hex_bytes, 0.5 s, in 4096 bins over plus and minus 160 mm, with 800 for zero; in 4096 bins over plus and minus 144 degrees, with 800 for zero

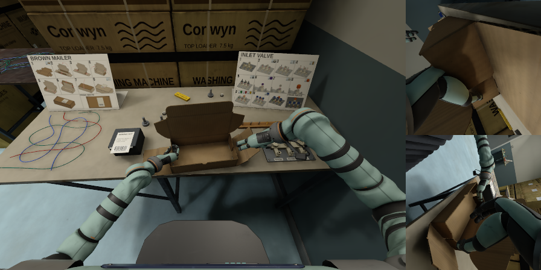R 169 449 311, -4 93 37, -100 -1 -9, 49, tips 13 9 105, 18 70 105, 3 70 105. L -142 559 381, -10 36 93, -99 0 -10, 0, tips 12 -34 104, 17 -44 106, 2 -44 104. Base. Head 0 49. Camera 1481, 0 77 64, 100 0 0

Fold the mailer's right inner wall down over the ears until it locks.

60E62789474184585995D8058047FE800803800800800801800800800800800800FFC800800800800800800800800800800800800800800
